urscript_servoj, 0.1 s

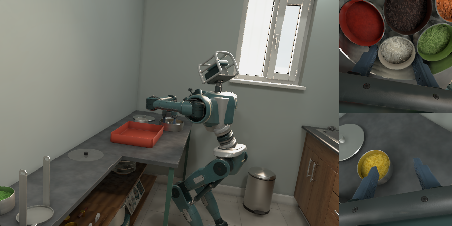R joints 93 79 -87 129 -131 70 65, 493 -336 156, 76 -12 -64, -15 -99 2, 64. L joints 87 13 -89 98 -92 91 13, 403 -16 38, -1 0 -100, -95 -32 1, 64. Torso joints 244. Base. Camera -712 1674 545, 54 -82 -20, -82 -57 10
servoj([1.6270, 1.3750, -1.5199, 2.2578, -2.2847, 1.2274, 1.1417]) # right
rq_move(107) # right
servoj([1.5232, 0.2318, -1.5565, 1.7062, -1.6066, 1.5819, 0.2314]) # left
rq_move(107) # left
set_torso([0.244])
set_base([0.000, 0.000, 0.0000])

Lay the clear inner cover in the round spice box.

servoj([1.5548, 0.2315, -1.5291, 1.7069, -1.5715, 1.6118, 0.2327]) # left
